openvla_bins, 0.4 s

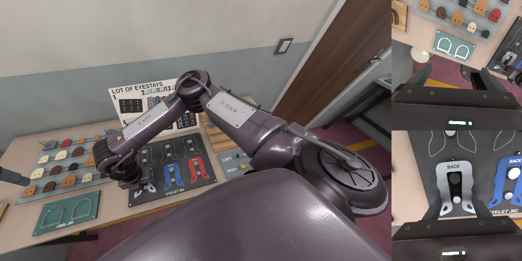R -227 239 574, 0 60 80, 96 -21 16, 67. L -511 161 330, 0 60 80, 85 -41 32, 110. Base. Head -31 53. Camera 635, 0 -60 -80

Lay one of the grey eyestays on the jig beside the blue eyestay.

128 134 135 128 128 128 126 128 128 128 128 128 128 255 128 128 128 128 128
